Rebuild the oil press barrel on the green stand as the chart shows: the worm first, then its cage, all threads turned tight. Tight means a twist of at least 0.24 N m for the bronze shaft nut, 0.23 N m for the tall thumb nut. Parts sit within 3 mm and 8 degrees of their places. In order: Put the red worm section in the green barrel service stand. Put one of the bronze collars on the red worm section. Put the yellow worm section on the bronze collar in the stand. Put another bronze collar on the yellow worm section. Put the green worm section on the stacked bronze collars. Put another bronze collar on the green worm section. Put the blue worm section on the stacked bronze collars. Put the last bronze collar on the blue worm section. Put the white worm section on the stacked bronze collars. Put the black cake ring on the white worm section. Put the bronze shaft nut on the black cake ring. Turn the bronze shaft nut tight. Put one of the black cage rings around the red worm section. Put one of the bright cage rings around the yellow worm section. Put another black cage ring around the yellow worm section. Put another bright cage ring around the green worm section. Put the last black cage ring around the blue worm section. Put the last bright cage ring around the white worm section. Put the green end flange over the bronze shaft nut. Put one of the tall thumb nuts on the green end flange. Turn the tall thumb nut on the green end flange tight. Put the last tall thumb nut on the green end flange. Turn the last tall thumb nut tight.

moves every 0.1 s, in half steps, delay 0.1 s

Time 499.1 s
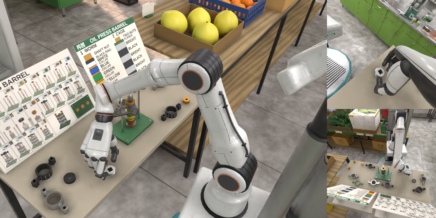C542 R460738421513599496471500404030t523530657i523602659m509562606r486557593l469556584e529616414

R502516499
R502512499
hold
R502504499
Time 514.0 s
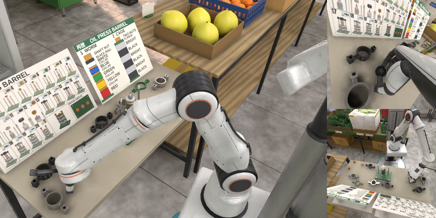C542 R425742412486599498489500599025t523533655i524595657m509562605r486557594l470555585e524615388

Rt502518495i502489495m500499495l501501496
Rt501517494i502486494m500500495r500500496
Rt501517495i502485494m500500495r500500496l501501496
Rt501514496i502486495m500500496r500500496
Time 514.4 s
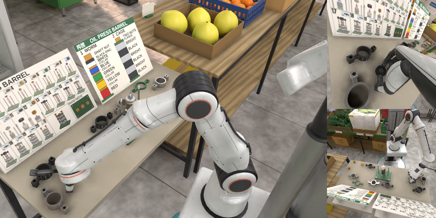C542 R425742412486599498489500599020t524538654i524596656m509562600r486557589l470556581e524615388

Rt501509498i502491497m500500496r500501496l501501497
R503494501t501506498i501493498m500500496r499501496l500501497
R503486501m500500496r499501496l500501497
R503476501m500500496r499501496l500501497
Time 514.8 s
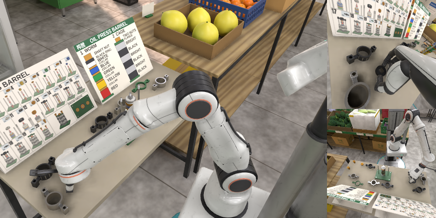C542 R425742412486599498489500599021t524537655i524596656m509562594r486558584l470558576e525615388

R503468501t500508497m500501496r500501497l500501497
R505460506500496500500
R510452513500490500500t500509497i501492497m500502498r500502498
R518442525500482500500t501511497i502490496
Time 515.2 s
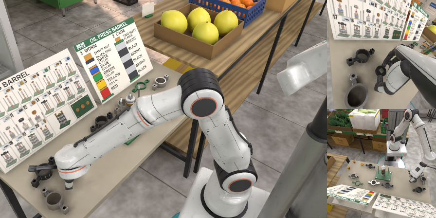C542 R425736413486599498487500599021t523537655i524596656m509563590r486559581l469559573e528613388

R527436538500472500500t501512496i502488495r499502499
R535434548500466500500t501514496i502487495
R541436554500464500500t502516495i503485494
R541438556500464500500t502516494
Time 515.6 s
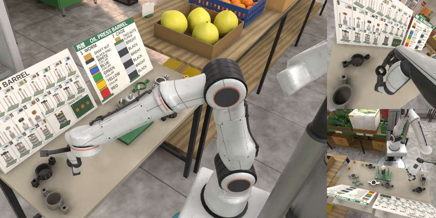C542 R432721421487599495465500594021t523538655i524596656m509564589r485561580l469559572e548606392

R542438558500464500500
R539440555500466500500
R537444551500468500500
R535450548500470500500
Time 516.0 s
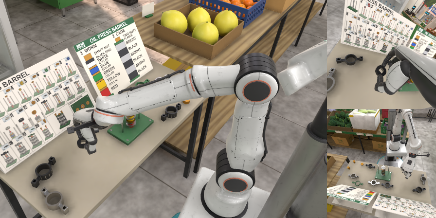C542 R440709433489599492441500581021t523538654i525596656m509564589r485561580l469559572e565604392

R532452545500472500500
R530454541500474500500
R530456541500474500500
R530458541500474500500
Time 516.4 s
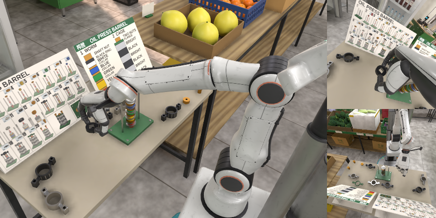C542 R447699442491599490426500567021t523538654i525596656m509564589r485561580l469559572e572604390

R531458543500474500500
R533460547500472500500
R537462551500470500500
R540466557500468500500
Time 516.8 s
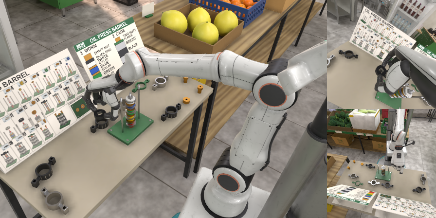C542 R454690452493599488414500551021t523538654i525596656m509564589r485561580l469559572e572604388

R545472563499466498500
R548482570499464498500
R552492573500464500500
R551500571499464498500
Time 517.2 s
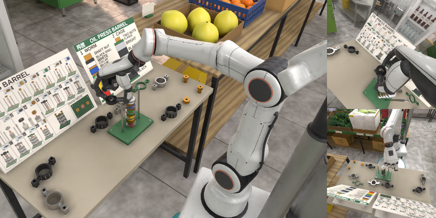C542 R463685463495599487405499530021t523538654i525596656m509564589r485561580l469559572e567604391

R549504568499466498500
R543506559499474498500
R534506546499486498500
R523504531
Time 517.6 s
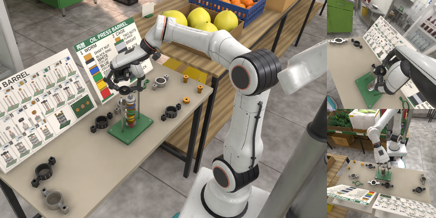C542 R474686479498599487400498506021t523538654i525596656m509564589r485561580l469559572e560605403

R514502516
R507502506501500497500
hold
R502498499
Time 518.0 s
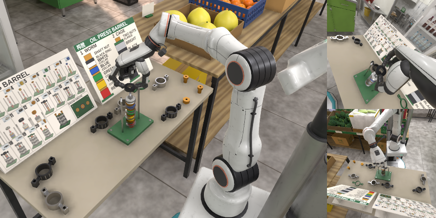C542 R477686482499599486400500505021t523538654i525596656m509564589r485561580l469559572e560605405

hold
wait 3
R499498498
R498498496
hold
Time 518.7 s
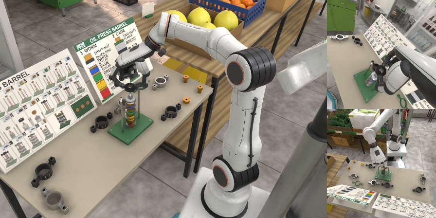C542 R477686482499599487400500505021t523538654i525596656m509564589r485561580l469559572e560605405

hold
hold
R504504500497506499500
R506510499497514499500
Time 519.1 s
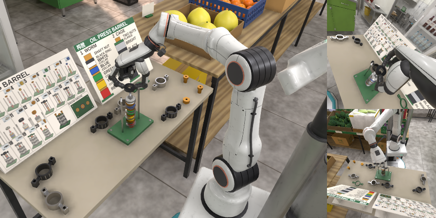C542 R477687482499599486400500507021t523538654i525596656m509564589r485561580l469559572e560605405

R507514501497518499500
R506512499498516501500t503515495
R504510498498510501500
R502510499
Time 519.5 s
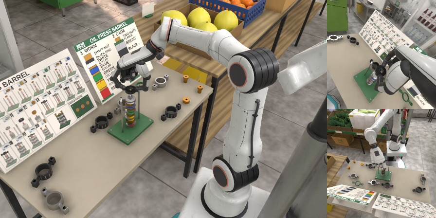C542 R478690482498599484402501518021t524538654i525596656m509564589r485561580l469559572e561605403

R500510500
R500512500
R501512497
R501512497
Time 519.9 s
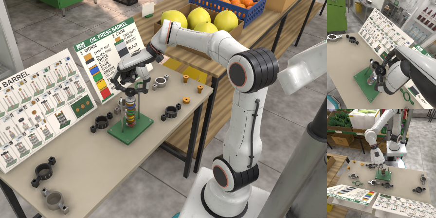C542 R478693482498599484402501518021t524538654i525596656m509564589r485561580l469559572e561605403

R502512499
R500512500
R502512499
R502512499
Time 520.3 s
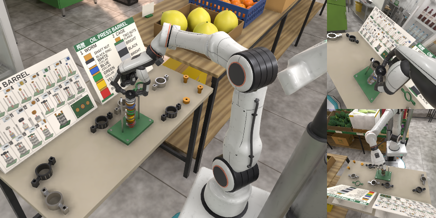C542 R478696482498599484402501518021t524538654i525596656m509564589r485561580l469559572e560605404

R502514499
R502514499
hold
R503502497
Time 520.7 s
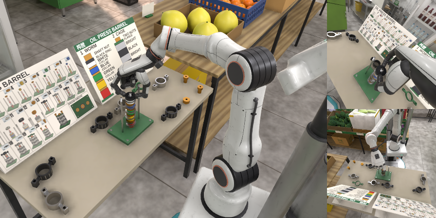C542 R477698482498599484402501518021t524538654i525596656m509564589r485561580l469559572e560605405

hold
hold
Rt501508498i501492497
Rt501500500i500499500
Rt500499500i500501500
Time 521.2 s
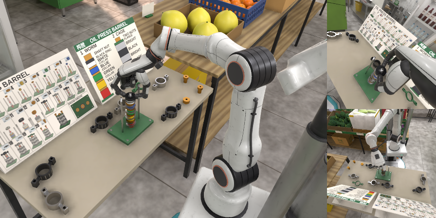C542 R477698482498599484402501518021t524538654i525597656m509564589r485561580l469559572e560605405

Rt500498500i500501500
Rt500498500i500501500
Rt500497500i500501499
R502500499t499496502i499503502m500498506r500497504l500498504
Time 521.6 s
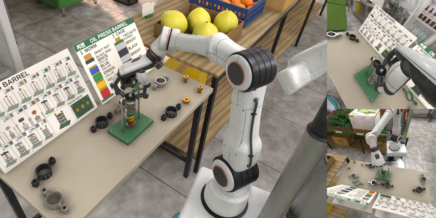C542 R478698482498599484402501518025t524536654i524600657m509564589r485561580l469559572e560605404

Rt499496502i498503502m500497510r501495505
Ri499502502m500497511r500498508l501498508
Rm500500509r500499505l501499506
Rm500501506r500499504
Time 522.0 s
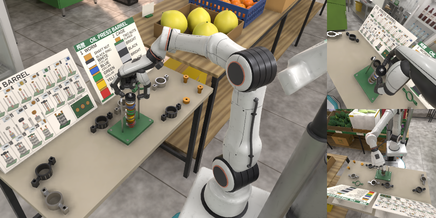C542 R478699482498599484402501518029t523531656i523603659m509561600r486557587l469556579e560605404

Ri500499499r500500503l500500502
R500488500m500500502r500500503l500500502
R500472500r500500503l501500502
R502456499r500500503
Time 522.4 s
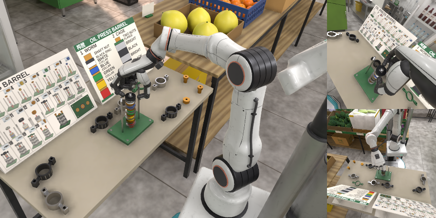C542 R478697482498599484402501518029t523531656i523602658m509562605r486556591l469556583e560605404

R501450497r500501502l501499501
R501450497l500499501
R502458499
R500470500
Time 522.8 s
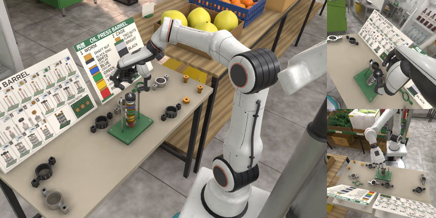C542 R478687482498599484402500518029t523531656i523602658m509561605r486557594l470555584e561605402

hold
hold
R502500499
hold
